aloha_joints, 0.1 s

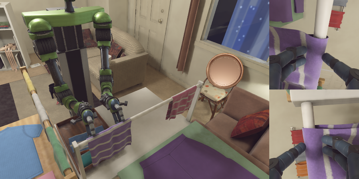R joints -4 22 93 -123 -15 -66, 810 -238 356, 97 -21 -13, -13 0 -99, 29, tips 0 -24 145, 12 22 146, -12 22 146. L joints -28 32 78 -131 -21 -55, 809 -79 356, 98 -17 -14, 14 0 99, 28, tips 0 23 145, 12 -21 146, -12 -22 146. Torso joints 551. Base. Camera 1305 -411 1004, -63 51 -59, 60 80 5
[-0.481, 0.550, 1.360, -2.294, -0.367, -0.966, 0.22, 0.000, 0.023, 0.145, 0.012, -0.021, 0.146, -0.012, -0.022, 0.146, -0.063, 0.387, 1.619, -2.152, -0.265, -1.146, 0.23, 0.000, -0.024, 0.145, 0.012, 0.022, 0.146, -0.012, 0.022, 0.146, 0.551, 0.000, 0.000, 0.000]

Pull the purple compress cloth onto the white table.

[-0.476, 0.572, 1.333, -2.303, -0.365, -0.953, 0.11, 0.000, 0.015, 0.142, 0.012, -0.017, 0.145, -0.012, -0.017, 0.145, -0.062, 0.408, 1.598, -2.147, -0.263, -1.150, 0.12, 0.000, -0.015, 0.143, 0.012, 0.017, 0.145, -0.012, 0.018, 0.145, 0.551, 0.000, 0.000, 0.000]
